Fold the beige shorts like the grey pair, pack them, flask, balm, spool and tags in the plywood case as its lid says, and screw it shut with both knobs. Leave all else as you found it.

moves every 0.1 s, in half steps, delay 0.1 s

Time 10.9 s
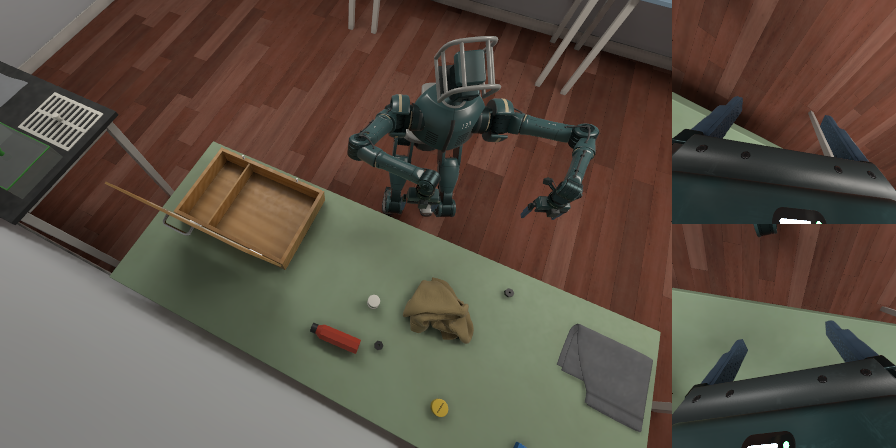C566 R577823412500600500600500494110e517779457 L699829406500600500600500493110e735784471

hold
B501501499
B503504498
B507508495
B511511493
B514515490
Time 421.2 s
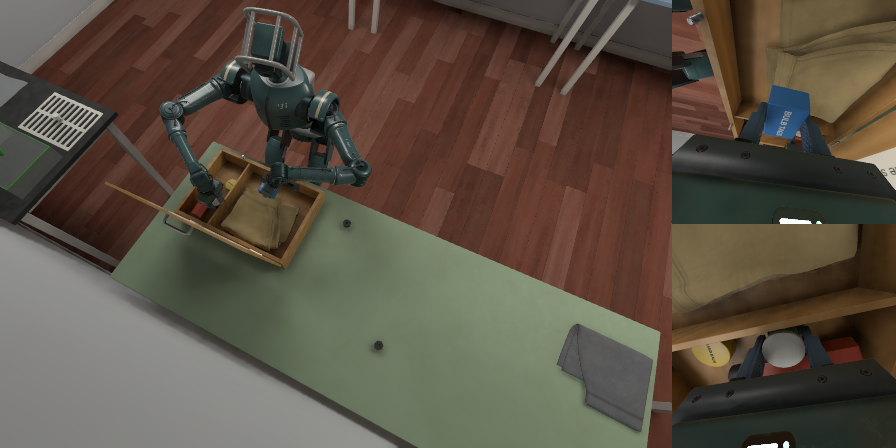C566 R361853432500600500457500410047e329781498 L424820432463591518457500410044e516789434

hold
hold
R500502500
R500506500
R500508500
R500508500
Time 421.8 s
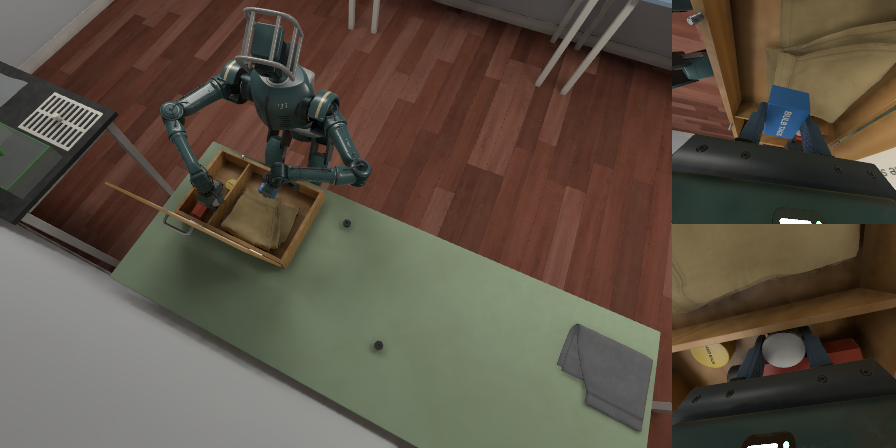C566 R361854432500600501457501410047e329782498 L424820432463591518457500410044e516789434

R500506500
R500506500
R502508499
R502508499
R500508500499498503500
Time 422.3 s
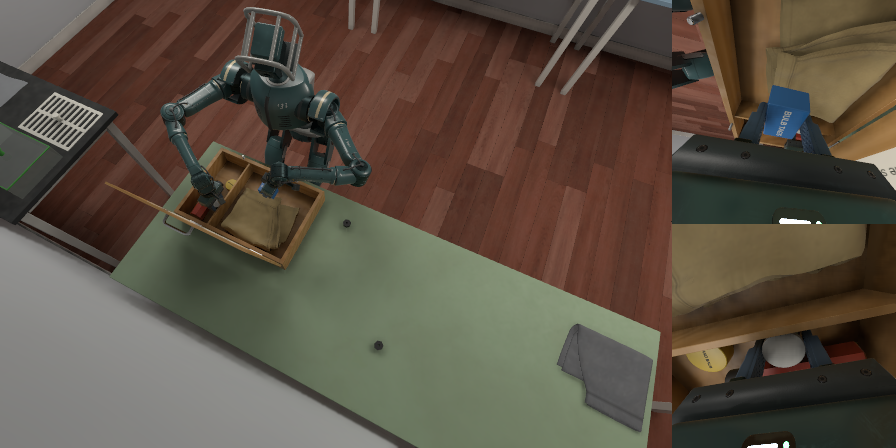C566 R362856432500600501457501410047e329783498 L424820432463591518457500410044e516789434

R500508500
R500500500500500500500
hold
hold
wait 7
R500500500500500500512
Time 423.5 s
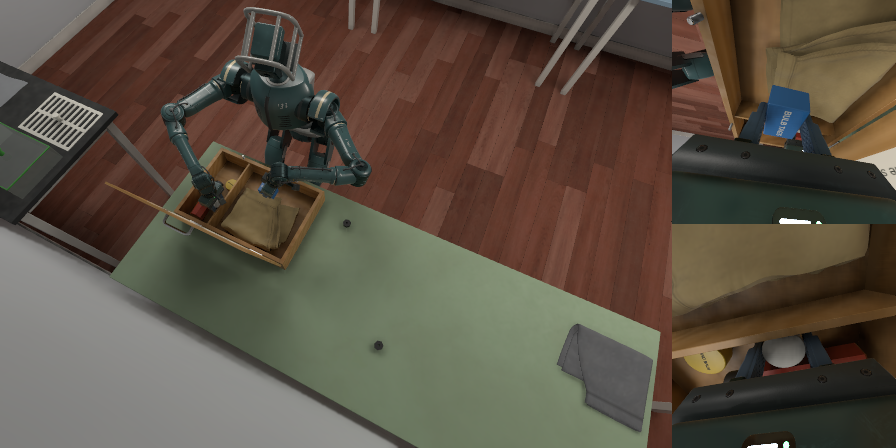C566 R362856432500600500457500410047e329783498 L424820432463591518457500410044e516789434

hold
hold
hold
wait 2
R500474500500502500500
R500450500
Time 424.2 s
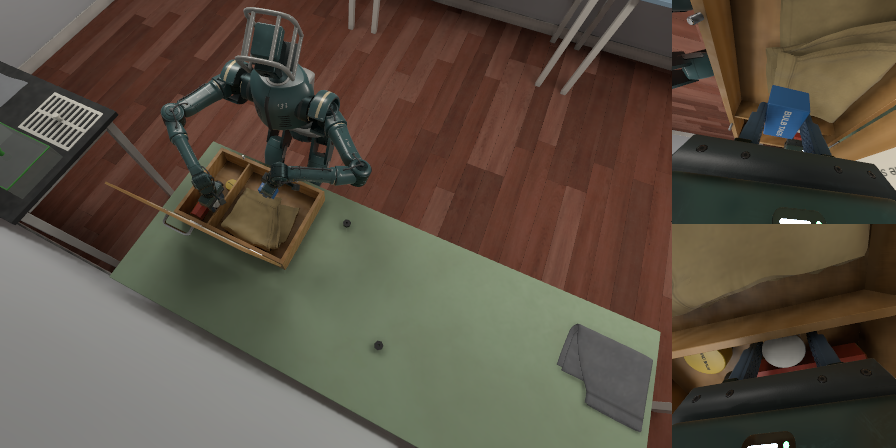C566 R362856432500600500457500410059e329782498 L424820432463591518457500410044e516789434

R500438500
R498440501
R498440501
R500446500
R500466500
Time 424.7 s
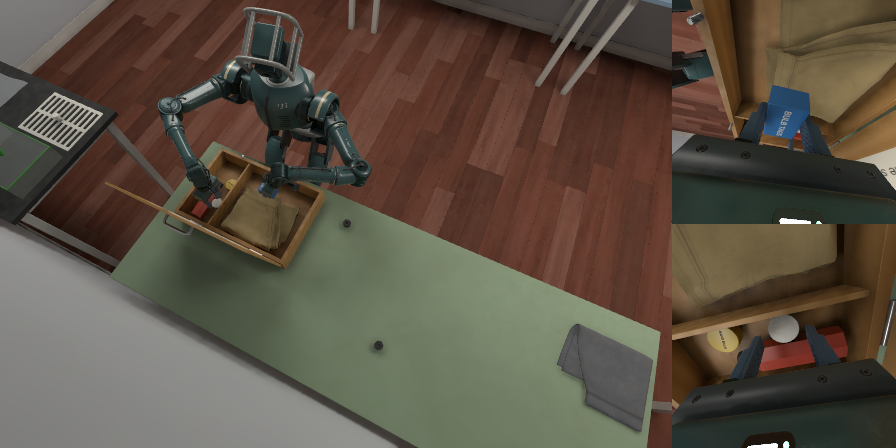C566 R361840432500600500456500410059e329775500 L424820432463591518457500410044e516789434

hold
hold
hold
R491494505 L488500508
R483486512 L474500518
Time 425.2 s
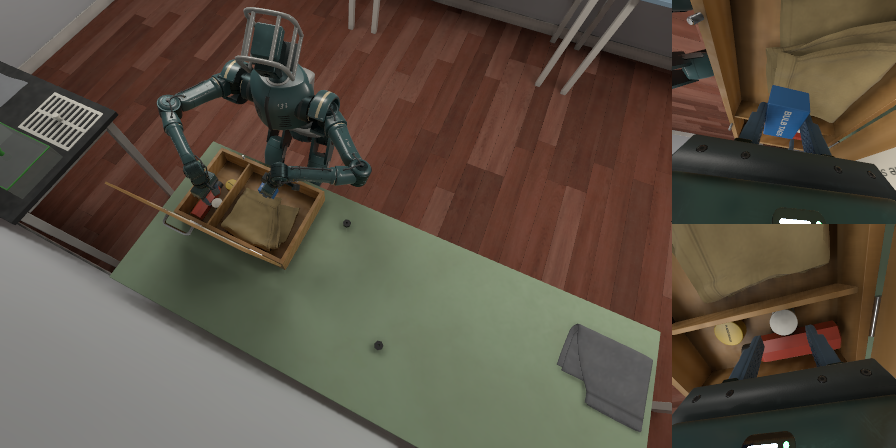C566 R361836433500600500456500410059e329774501 L423820433463591518457500410044e515789434

R471476520499500498500 L458500528
R462472525 L446500536
R455468529 L438502542
R453468531500500500503 L433504546
R452472534 L433504546e435492487
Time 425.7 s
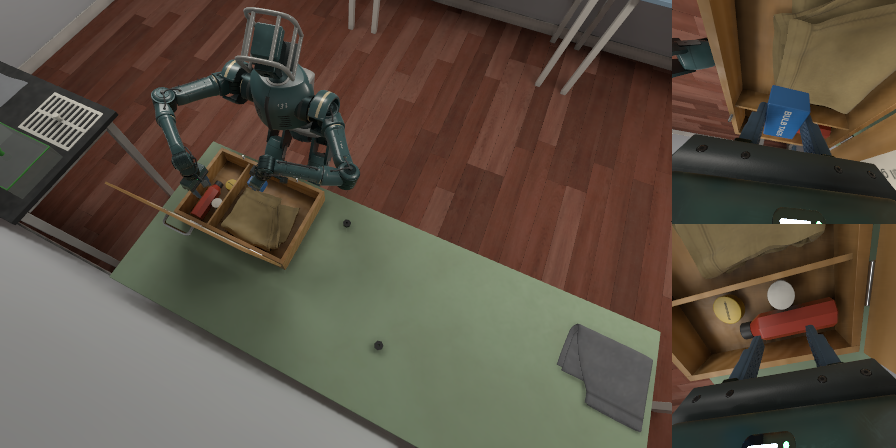C566 R350829440501600500456500410059e322771510 L409821443464591518457500410044e501789429

R451476532 L432504544e430488490
R452482534 L434504544e433488494
R452486534500500500504e478492543 L435506546e430494499
R452488534 L435512546
R452490534 L435516546
